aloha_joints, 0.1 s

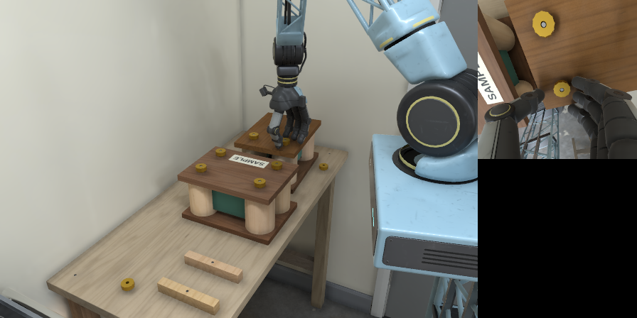R joints 31 37 -25 119 30 30 43, 408 -440 180, -1 0 -100, -50 -86 0, 53, tips 0 -36 176, 30 35 178, 0 40 178, -30 33 178. Torso joints 624. Base. Camera 245 782 754, 23 -86 -47, -97 -24 -3
[0.545, 0.651, -0.432, 2.075, 0.518, 0.529, 0.743, 0.35, 0.000, -0.036, 0.176, 0.030, 0.035, 0.178, 0.000, 0.040, 0.178, -0.030, 0.033, 0.178, 0.624, 0.000, 0.000, 0.000]

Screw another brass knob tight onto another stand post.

[0.540, 0.644, -0.438, 2.076, 0.514, 0.535, 0.747, 0.38, 0.000, -0.040, 0.176, 0.030, 0.038, 0.178, 0.000, 0.042, 0.178, -0.030, 0.038, 0.178, 0.624, 0.000, 0.000, 0.000]
